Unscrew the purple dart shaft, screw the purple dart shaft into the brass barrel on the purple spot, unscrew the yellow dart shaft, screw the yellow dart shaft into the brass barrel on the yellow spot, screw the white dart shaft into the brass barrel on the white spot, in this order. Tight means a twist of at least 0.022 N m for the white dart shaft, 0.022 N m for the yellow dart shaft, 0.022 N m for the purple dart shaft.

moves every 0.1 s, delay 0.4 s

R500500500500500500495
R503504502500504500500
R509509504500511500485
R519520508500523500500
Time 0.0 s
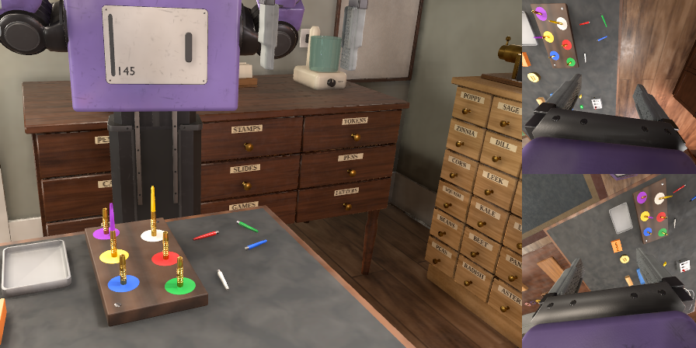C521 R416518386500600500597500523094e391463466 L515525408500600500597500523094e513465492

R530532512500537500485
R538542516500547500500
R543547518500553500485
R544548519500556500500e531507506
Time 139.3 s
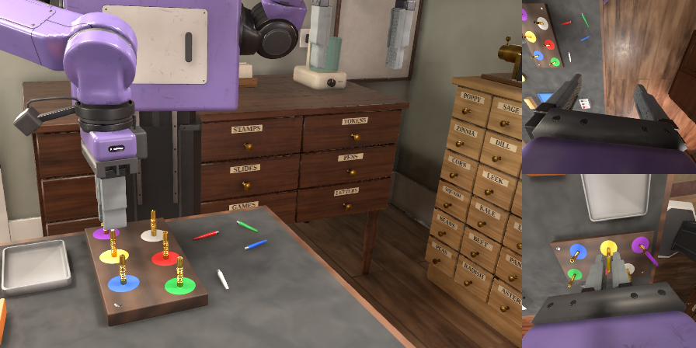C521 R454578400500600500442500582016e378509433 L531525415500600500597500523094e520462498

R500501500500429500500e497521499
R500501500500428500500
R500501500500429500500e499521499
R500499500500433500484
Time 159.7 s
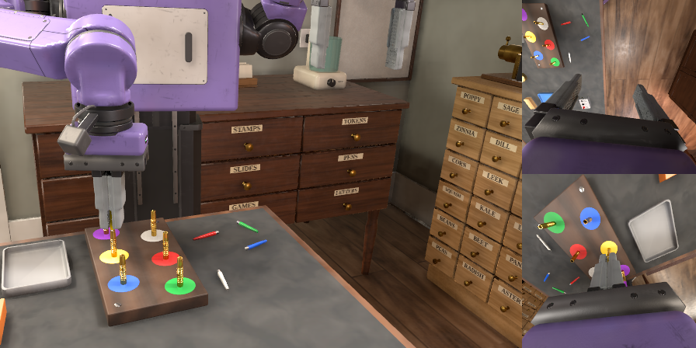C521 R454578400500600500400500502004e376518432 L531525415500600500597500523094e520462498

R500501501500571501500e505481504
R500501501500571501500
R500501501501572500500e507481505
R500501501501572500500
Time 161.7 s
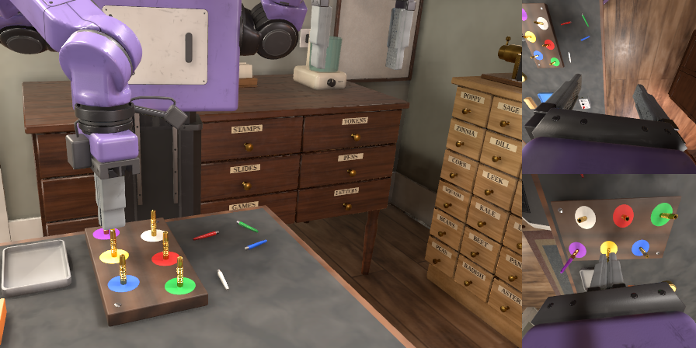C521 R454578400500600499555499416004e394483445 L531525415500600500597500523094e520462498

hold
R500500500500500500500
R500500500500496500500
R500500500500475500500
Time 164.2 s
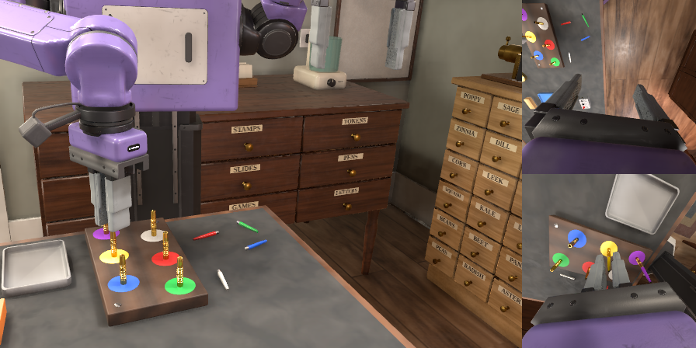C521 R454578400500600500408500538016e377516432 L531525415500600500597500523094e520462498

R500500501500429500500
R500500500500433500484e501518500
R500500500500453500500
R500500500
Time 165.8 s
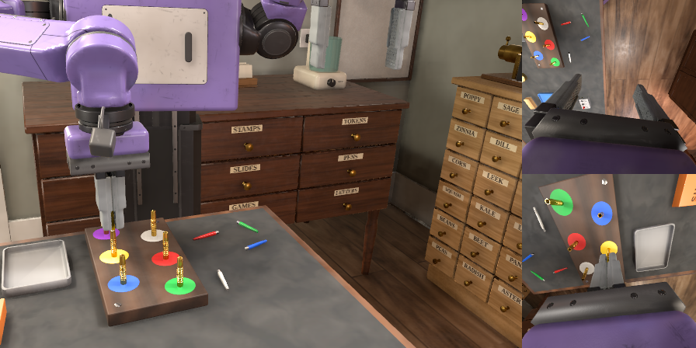C521 R454578400500600500402500479004e376519432 L531525415500600500597500523094e520462498

R500500500500571500500
R500500500501571500500e506480504
R500500500501571500500e507482504
R500500501501572500500
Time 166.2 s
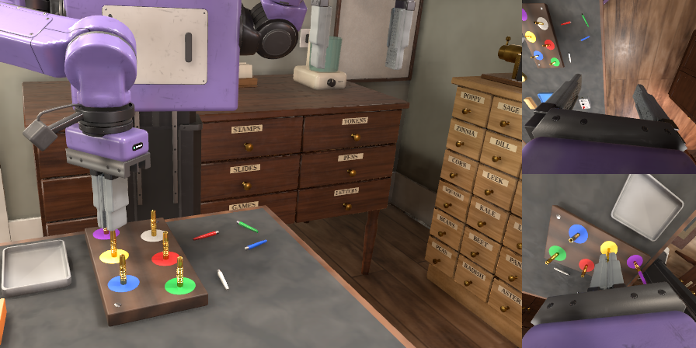C521 R454579400500600500423500564004e377512433 L531525415500600500597500523094e520462498

R500500501500572501500e508480506
R500500501500571501500
R500500501500571500500e510480507
R500500501500571500500
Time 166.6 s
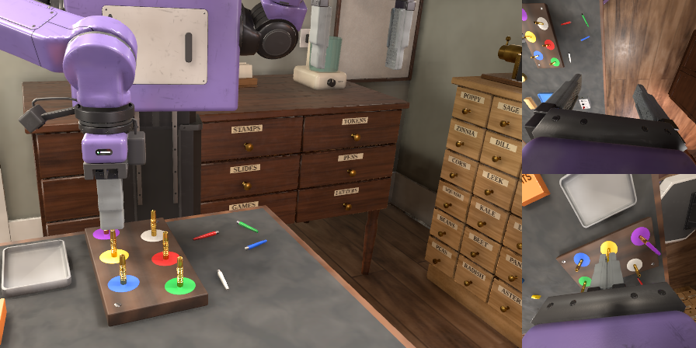C521 R454579400501600500501500600004e379504434 L531525415500600500597500523094e520462498

R500500501501571500500e512480509
R500500501501571500500
R500500501500571500500e514480510
R500500501500571500500
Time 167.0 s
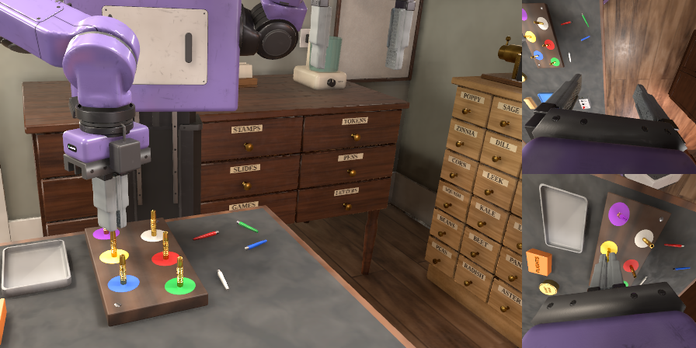C521 R454579400500600500572500570004e382498436 L531525415500600500597500523094e520462498

R500500501500571500500
R500500501500567500500e518482514
R500500501500546500500
R500500501500523500500
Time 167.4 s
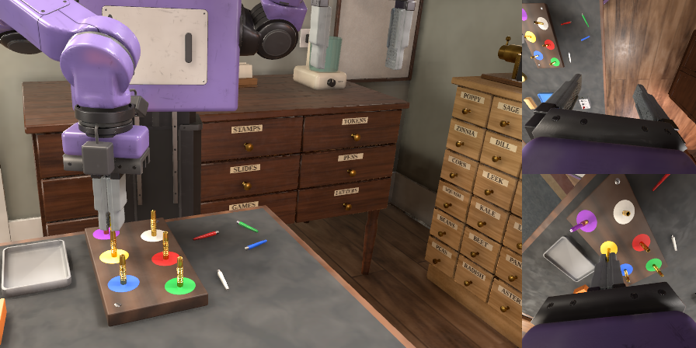C521 R454579400500600500597500476004e389489441 L531525415500600500597500523094e520462498

hold
hold
hold
R501499501500499500512
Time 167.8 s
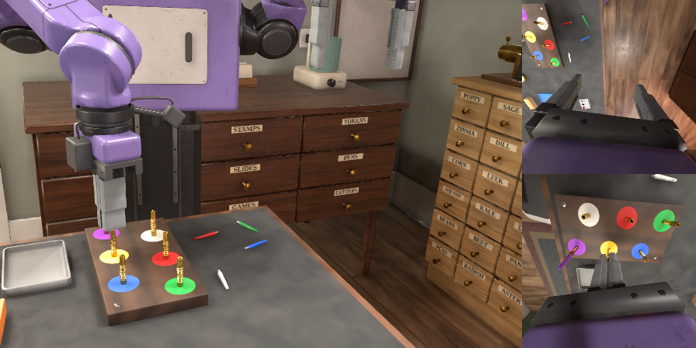C521 R454579400500600500559500419004e393484444 L531525415500600500597500523094e520462498

hold
hold
R500500500
R499500500500496500500
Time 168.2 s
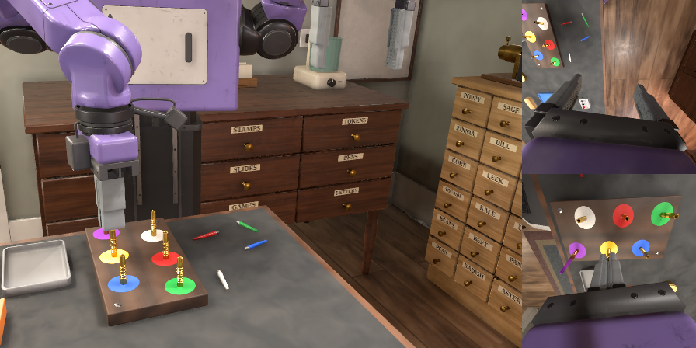C521 R454579400500600500555500416004e394484444 L531525415500600500597500523094e520462498

R499500500500475500500
R500500500500452500500e485514489
R500500500500435500500
R500501499500430500500e481522485
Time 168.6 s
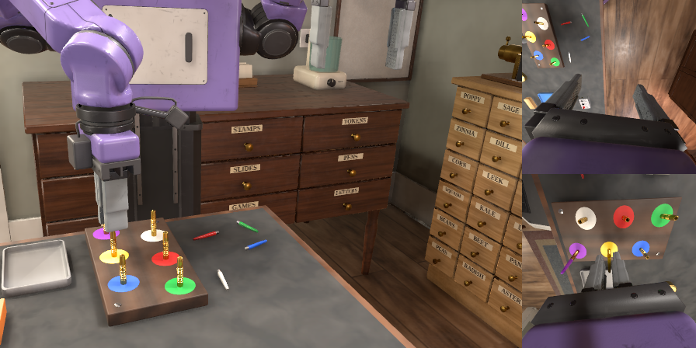C521 R454579400500600500556500417016e394484444 L531525415500600500597500523094e520462498

R500500500500429500500
R500500500500429500500e484523488
R500500500500429500500
R499501500500429500500e487524490
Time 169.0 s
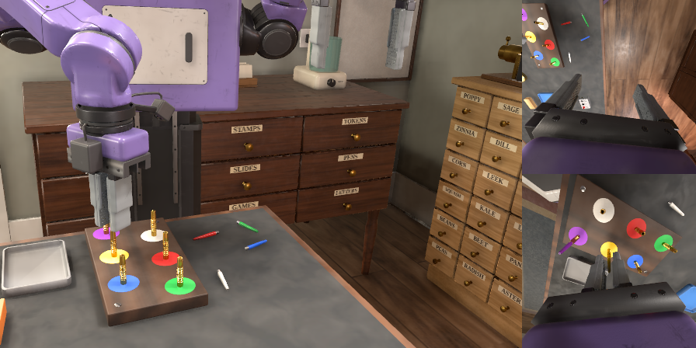C521 R454578401500600500596500472016e388489440 L531525415500600500597500523094e520462498

R500500500500429500500
R500500500500429500500e490523492
R500500500500428500500
R500501501500428500500e492522494
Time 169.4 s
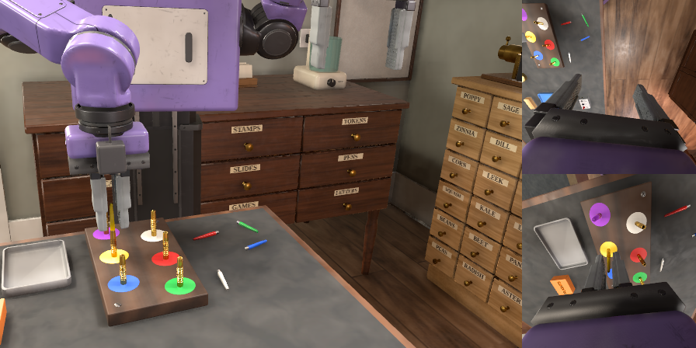C521 R454579400500600500582500558016e383497437 L531525415500600500597500523094e520462498

R500500500499429500500
R500500500499429500500e494522495
R500500500499429500500
R500501500500429500500e496522496
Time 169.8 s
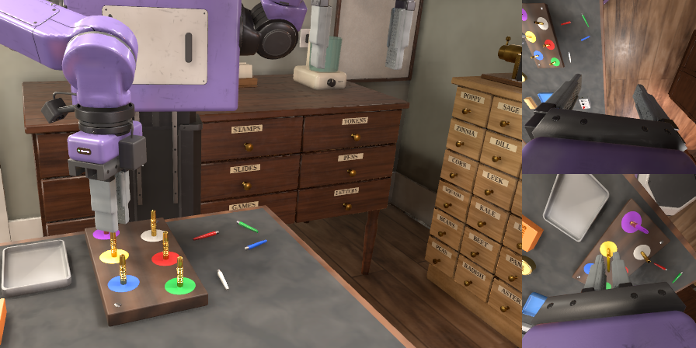C521 R454579400500600501505499600016e379505434 L531525415500600500597500523094e520462498

R500500500500429500500
R500500500500429500500e498522497
R500500500500429500500
R500501501500429500500
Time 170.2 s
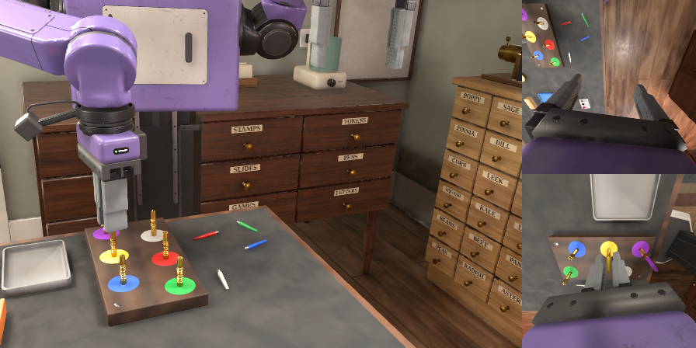C521 R454579400500600500425500567016e377513433 L531525415500600500597500523094e520462498

R500500500500429500500e499519499
R500500501500429500500
R500500500500429500500e499521500 Le500500501
R500500500500432500484
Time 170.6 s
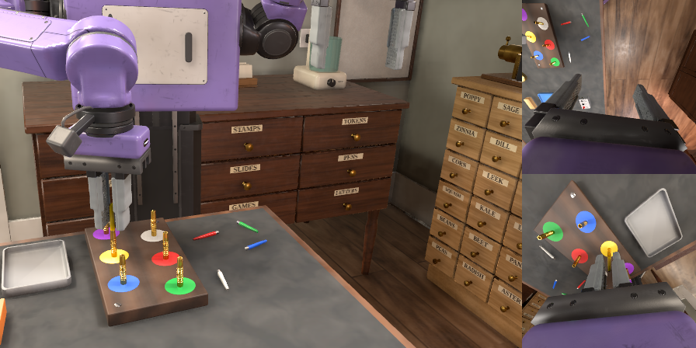C521 R454579400500600500401500484016e376519432 L531525415500600500597500523094e520462498

R500500500500453500500
R500500501500477499500
hold
R500500501500504500500
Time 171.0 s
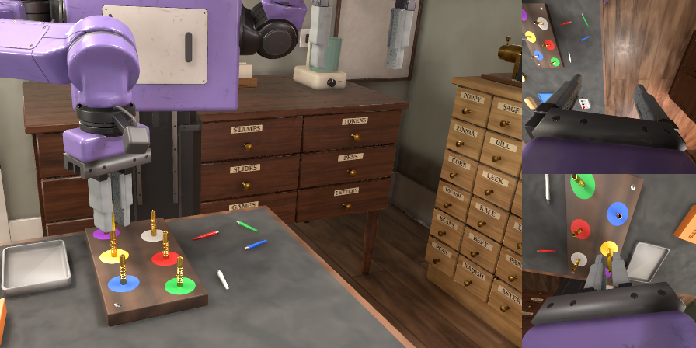C521 R454579400500600500442500419014e376525432 L531525415500600500597500523094e520462498

R500500501500525500500e500497500
R500500501500549500500
R500501501500565500500
R500501501501570500500e501482500
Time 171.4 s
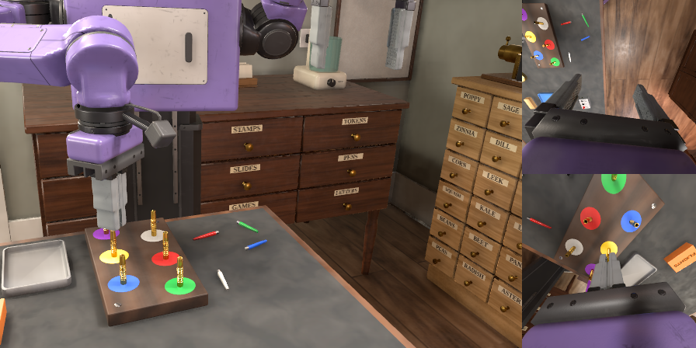C521 R454579400500600500468500405004e376527432 L531525415500600500597500523094e520462498

R500501500501571500500
R500501500501572500500e501484501
R500501500500572500500
R500500500500572501500e503481502
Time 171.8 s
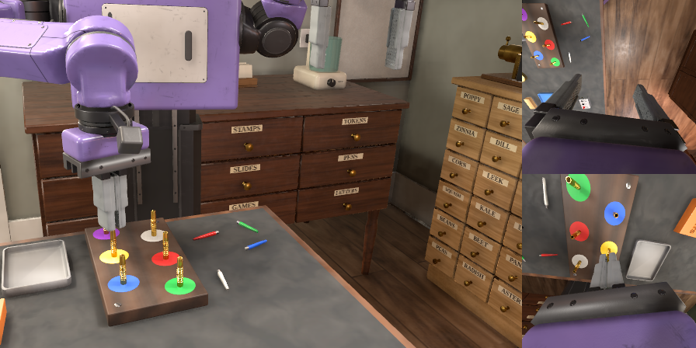C521 R454579400500600500415500448004e376522432 L531525415500600500597500523094e520462498

R500500500500571501500
R500500500501571501500e504482503
R500500500500571500500
R500500501500571500500e506482503
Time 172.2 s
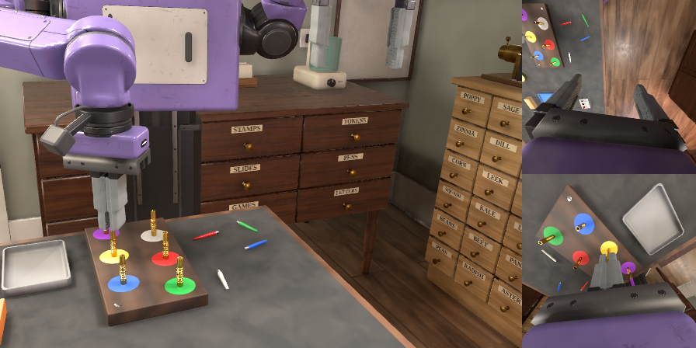C521 R454579400501600500403501524004e376517432 L531525415500600500597500523094e520462498

R500500501500571500500
R500500501500571500500e507480505
R500500501501572500500
R500500501501571500500e509480506
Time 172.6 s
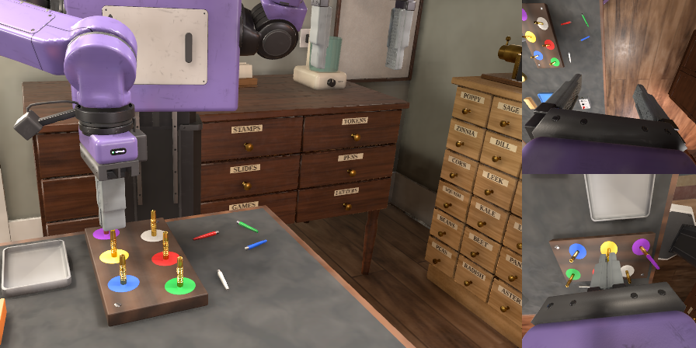C521 R454579400500600500468500595004e378508433 L531525415500600500597500523094e520462498

R500500501501571500500
R500500501500571500500e511480507
R500500501500572500500
R500500501500572500500e514480510
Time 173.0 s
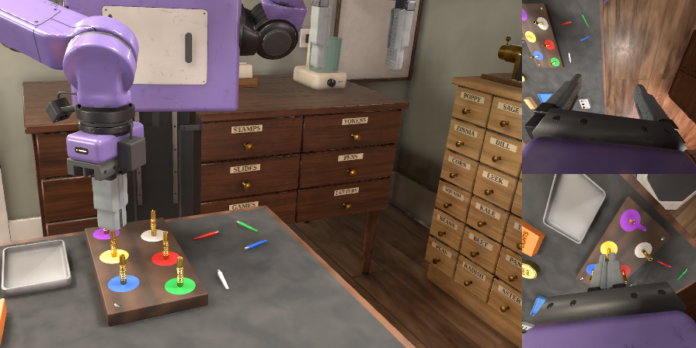C521 R454579400500600500555500584004e381501435 L531525415500600500597500523094e520462498

R500500500500571500500
R500500500500571500500e517481511
R500500500500571500500
R500500500500567500500e518483512
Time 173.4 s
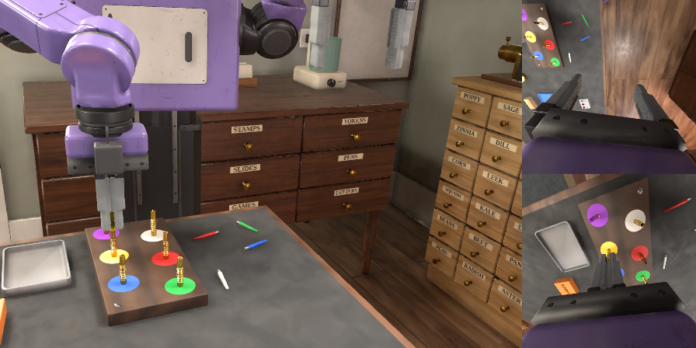C521 R454579400500600500600500510004e385493439 L531525415500600500597500523094e520462498

R499500499500547500500
hold
R499500500
hold
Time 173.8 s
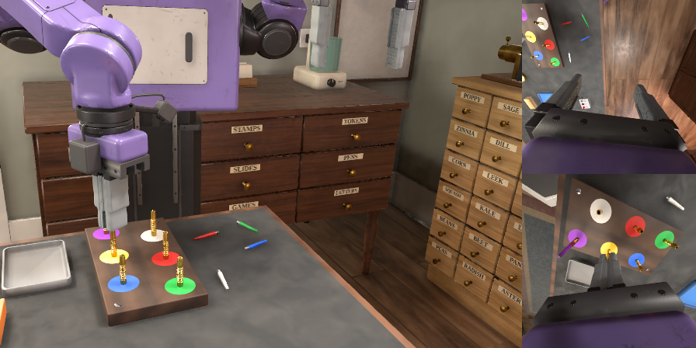C521 R454579401500600500578500437004e390487442 L531525415500600500597500523094e520462498

hold
R499500500500500501520 L495506498500500500496
R499499500 L488514494500499500486
R500493500 L476527489500498500500
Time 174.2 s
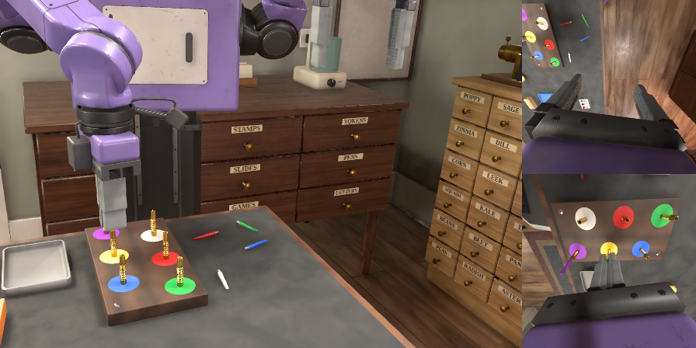C521 R454579400501600500555500416004e393484444 L531525415500600500597500523094e520462498

R500486499 L467537484500497500489
R499473499500498499500 L460545481500497500500
R498464500500494500500 L457549480500497500489
R494461501500482500500e482490505 L455551480500496500500
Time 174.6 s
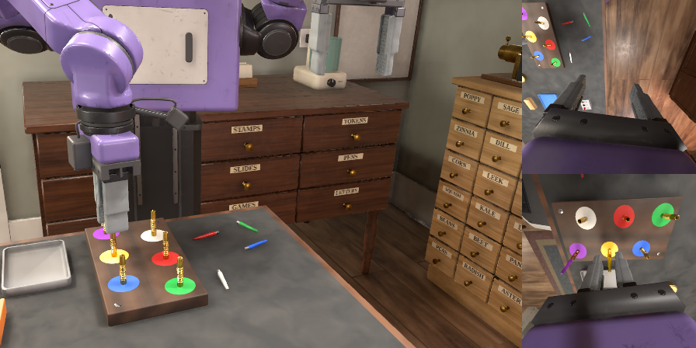C521 R454578401500600500555500416024e394484444 L527529413500600500597500524080e518463496

R490464501500468500500e476496501 L455551480499496500488
R484469500500453500500e468502497 L455551479499496500500
R480474499500443500500e467507495 L456551479499497500493
R479477499500438501500e466510494 L461550481499497500500
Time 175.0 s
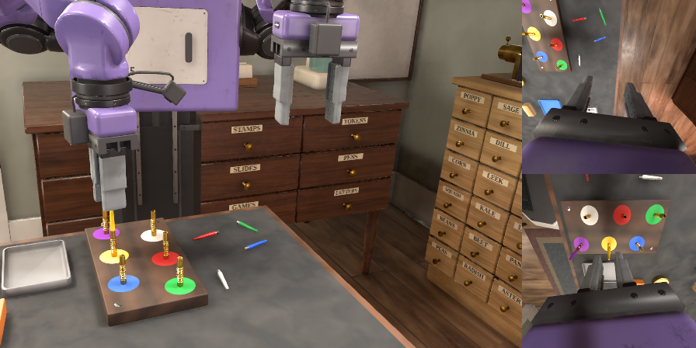C521 R453567401500600500562500421024e391480447 L512547407500600501596500528058e511468487

R478478500501436501497e468512494 L468549484e488529476
R479478500500436501500e470513495 L479546490e497526480
R479478500500436501500e471514496 L489542495499499501500e506523484
R479478501500436500500e474514497 L496532498e507516489
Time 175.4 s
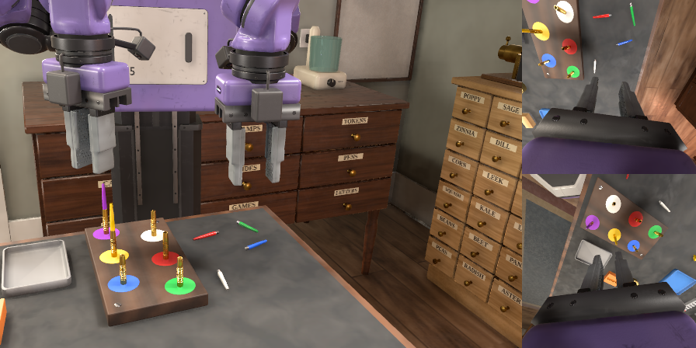C521 R447556401501600499597499475024e378481446 L496565400500600501595499533039e502478477

R479477500501436501500e476514498 L499522499e505511493
R479478500501436501500e478515498 L500511500
R479478500500436501500e480514499 L500505500
R478478501500436500500e481514499
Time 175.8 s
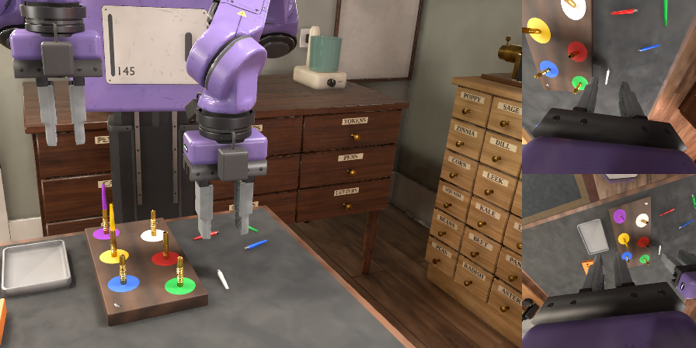C521 R439548401500600499585500553021e367486445 L491581398500600501594500534039e502486471

R479478501500437500500e483513500
R479478500500438500500e485512500
R481480500500442501500e489510500
R485484500500454501500e492508500
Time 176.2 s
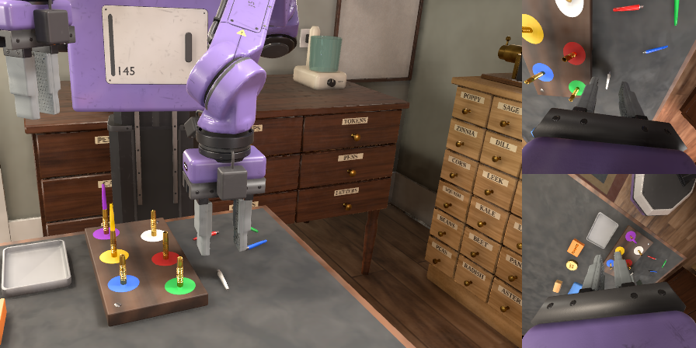C521 R431540401500600500520500598021e359492445 L491584397500600500594500534039e503488470

R490489500500468501500
R495494500500483500500
hold
hold
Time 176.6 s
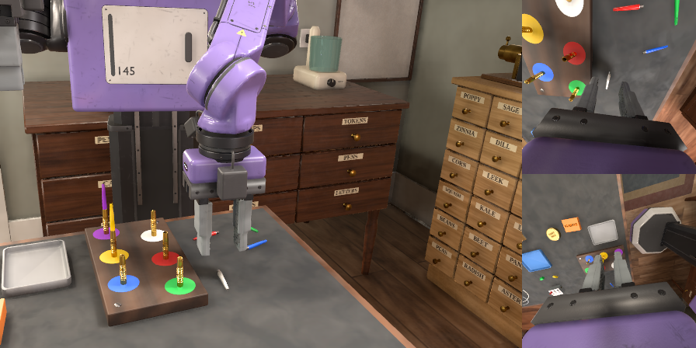C521 R424533401500600500450500587021e354496445 L491584397500600500594500534039e503488470

hold
hold
hold
hold
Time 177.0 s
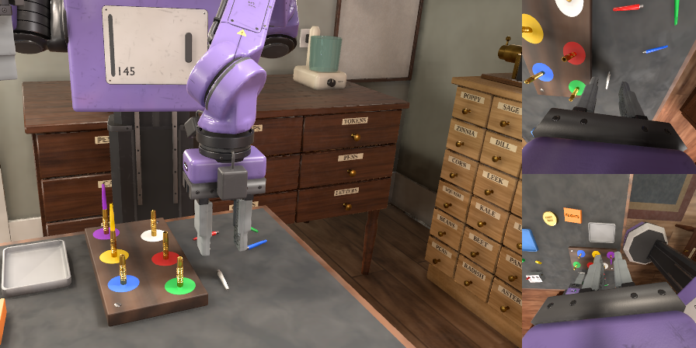C521 R423531401500600500438500578021e354496445 L491584397500600500594500534039e503488470

L500504500500500500493
L500509499500499500481
L500517499
L500523499
L500524500500499500500
L500521499
L500513499
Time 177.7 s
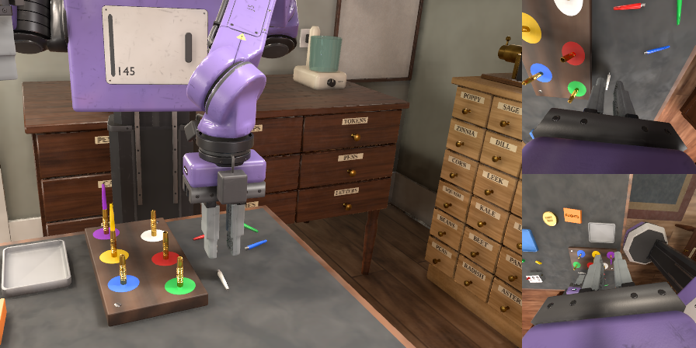C521 R423531401500600500438500578021e354496445 L491586397500600500594500535020e502489469

L500508500500500500497
L500503500500500500497
L500501501500500500483
hold
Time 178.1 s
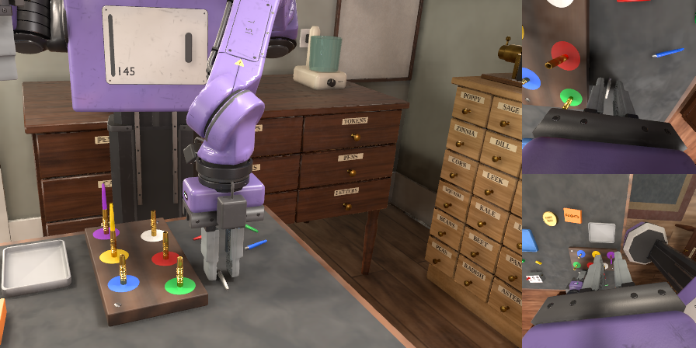C521 R423531401500600500438500578021e354496445 L491594397500600500593500536020e502494467

L500501500
hold
L500500500
L500497500
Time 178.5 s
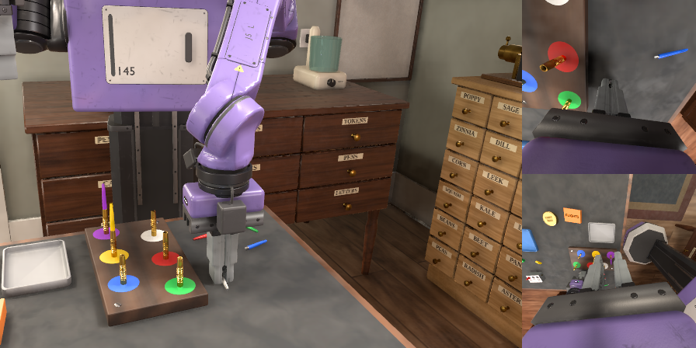C521 R423531401500600500438500578021e354496445 L491595397500600500593500536005e502494466

L500491500
L500482500
L500476500
L500477500
L500482500
hold
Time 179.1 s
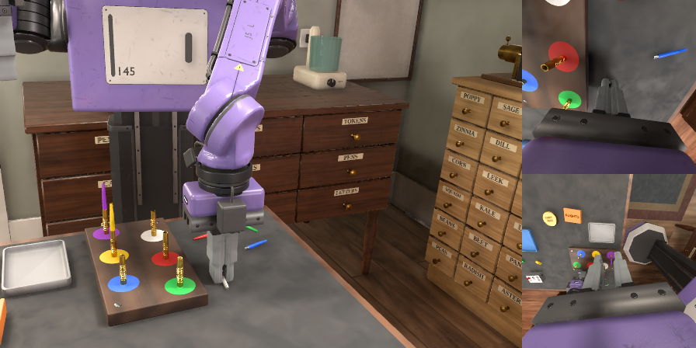C521 R423531401500600500438500579021e354496445 L491593397500600500593500536004e502492467

L500496500
hold
hold
L497493500497504503500
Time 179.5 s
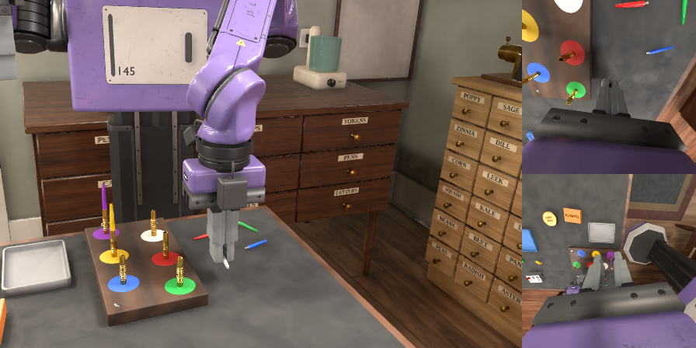C521 R423531401500600500438500578021e354496445 L491585397500600500593500536004e502489469

L493485500493508507500
L486471500485516514500
R501500501 L481461500478522519500
R507500501 L476457500472527522500
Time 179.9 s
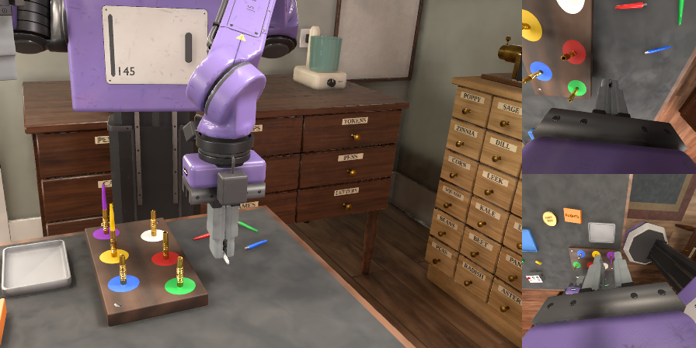C521 R423531401500600500438500578021e354496445 L490585397499600499594501535004e503488470

R517501501 L474461501468528522500
R532503500 L473470501464528521500
R545505500e536497487 L474476500461526519500
R555505500e545497487 L475479501458523517500
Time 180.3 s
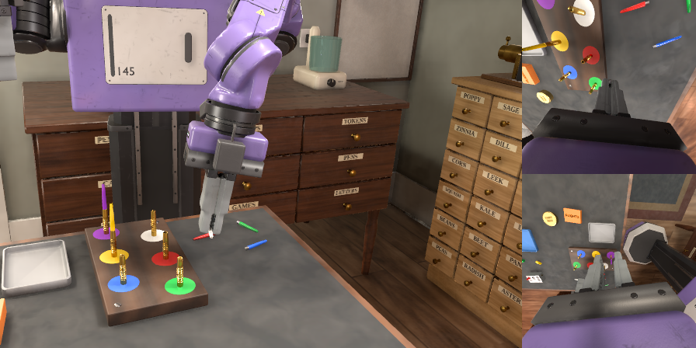C521 R423531401500600500438500578021e354496445 L484573397476595479596526508004e516478478

R558505501e549498488 L476479502457520516500
R554505501e547499492 L479480502459516513500
R548505501e543499495 L483481502461512511500
R540506501e536501497 L485484502464509509500
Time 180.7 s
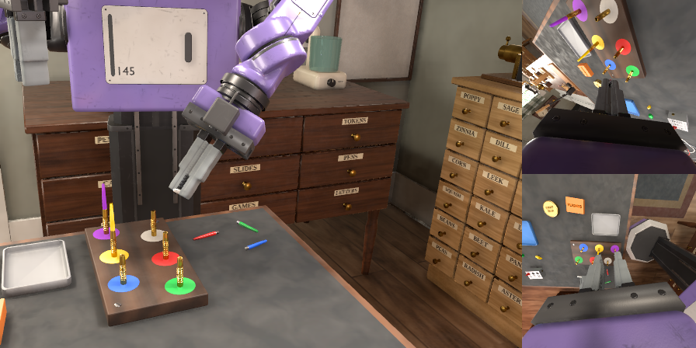C521 R437533401500600500438500578021e366495441 L474563398444569455582542461004e543484485

R530507500e529503497 L488486502467506508500
R522507500 L490487502470504507500
R516508500 L491488503472503507500
R510508500 L492490503476501506500
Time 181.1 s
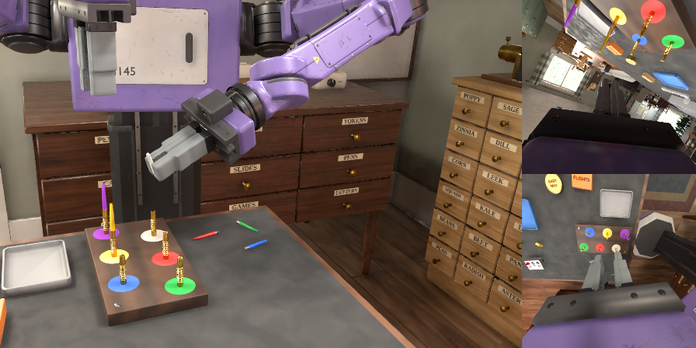C521 R455535401500600500438499578021e382494438 L466556399426533442567526430004e562513489

R504508500 L495493502481500505500
L498496501489499503500
hold
L499501500
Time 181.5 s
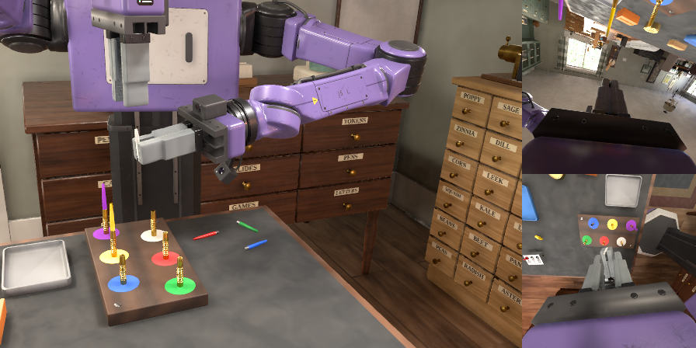C521 R462537401500600500438500578021e387495437 L463552400421508439562508422004e565536492

hold
hold
R500500500
hold
